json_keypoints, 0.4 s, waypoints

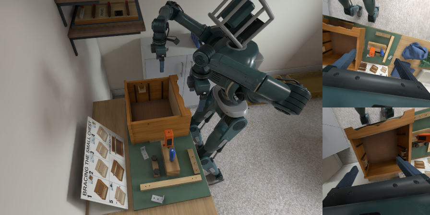R 413 -60 1217, 0 0 -100, 0 100 0, 110. L 315 272 1261, 0 0 -100, 0 100 0, 110. Base. Camera 559 816 1850, -11 -66 -75, -98 17 0
{"right": {"points": [413.0, -60.2, 1337.0, 412.9, -125.0, 1216.9, 412.9, 5.0, 1217.1]}, "left": {"points": [315.2, 271.7, 1381.3, 315.1, 336.7, 1261.3, 315.0, 206.7, 1261.2]}, "base": [0.0, 0.0, 0.000]}

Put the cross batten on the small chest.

{"right": {"points": [412.5, -59.4, 1337.3, 412.4, -124.3, 1217.2, 412.5, 5.7, 1217.3]}, "left": {"points": [314.8, 272.5, 1381.5, 314.8, 337.5, 1261.5, 314.7, 207.5, 1261.6]}, "base": [26.8, -34.8, 0.005]}
